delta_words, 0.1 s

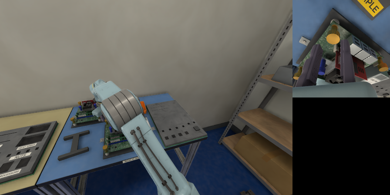R -250 455 511, 0 100 0, 39 0 92, 32. Camera 526, 0 53 85, 100 0 0

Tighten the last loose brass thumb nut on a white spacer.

R right 1 up 41 near 5
